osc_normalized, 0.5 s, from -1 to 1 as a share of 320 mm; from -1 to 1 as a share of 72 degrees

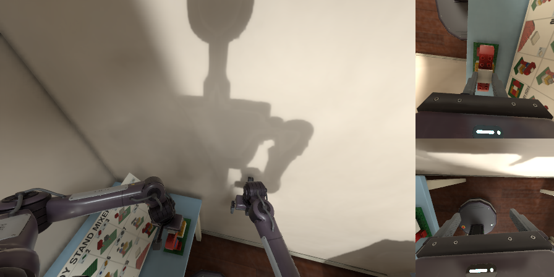R 421 -139 147, 0 0 -100, 0 -100 0, 110. L 316 183 160, 0 0 -100, 7 100 0, 31. Base. Camera 138 10 871, 73 8 -68, 10 -99 0

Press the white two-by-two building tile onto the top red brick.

[0.000, 0.000, 0.000, 0.000, 0.000, 0.000, -1.00, 0.003, -0.003, -0.036, 0.000, 0.000, 0.000, 0.66, 0.000, 0.000, 0.000]
